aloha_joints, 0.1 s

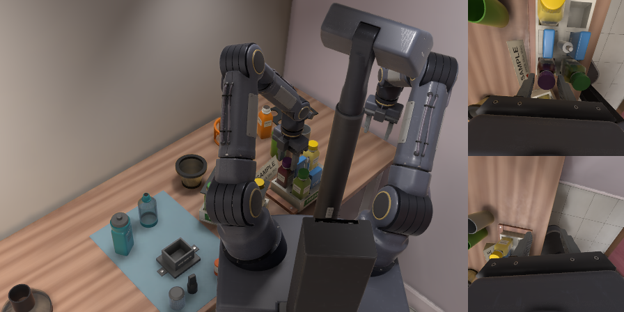R joints -6 43 -15 82 -12 54 29, 547 -254 960, 0 0 -100, -45 -90 0, 58. L joints -18 51 5 99 -34 43 3, 451 35 900, 0 0 -100, -72 -69 0, 46. Torso joints 576. Base. Camera -805 204 2092, 73 0 -68, 4 -100 4
[-0.311, 0.898, 0.091, 1.729, -0.599, 0.744, 0.060, 0.42, -0.106, 0.757, -0.259, 1.433, -0.217, 0.948, 0.504, 0.52, 0.576, 0.000, 0.000, 0.000]

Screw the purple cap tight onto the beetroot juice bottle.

[-0.310, 0.898, 0.091, 1.727, -0.599, 0.747, 0.060, 0.27, -0.106, 0.756, -0.259, 1.433, -0.217, 0.948, 0.504, 0.52, 0.576, 0.000, 0.000, 0.001]
